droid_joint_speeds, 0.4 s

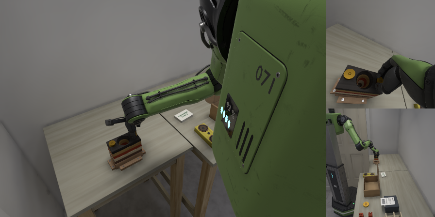R joints -25 40 114 -89 98, 293 -428 123, 0 2 -100, 16 -99 -2, 12, tips 15 33 124, 24 58 125, 6 62 125, -10 40 59. Torso joints 928. Base. Camera 210 135 686, -5 -78 -62, -100 8 -2

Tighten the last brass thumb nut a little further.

[0.04, -0.03, -0.01, -0.06, 0.03, 0.89, -0.003, -0.007, 0.002, 0.001, 0.001, 0.001, 0.001, 0.002, 0.003, 0.000, 0.001, 0.007, 0.000, 0.000, 0.000, 0.000]
